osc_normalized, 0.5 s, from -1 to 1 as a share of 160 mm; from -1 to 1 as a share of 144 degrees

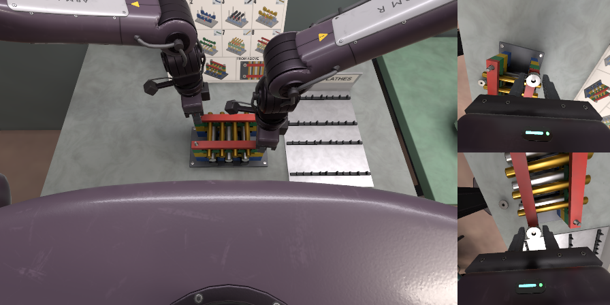R 361 -92 134, -1 0 -100, 100 -10 -1, 37. L 451 93 135, 0 -1 -100, 99 15 0, 37. Base. Head 0 68. Camera 114 1 671, 37 0 -93, 0 -100 0

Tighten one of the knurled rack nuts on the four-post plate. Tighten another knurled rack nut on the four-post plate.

[0.000, 0.003, 0.002, 0.000, 0.000, 0.419, 0.33, 0.001, 0.001, -0.003, 0.000, 0.003, 0.422, 0.34, 0.000, 0.000, 0.000, 0.000, 0.000]
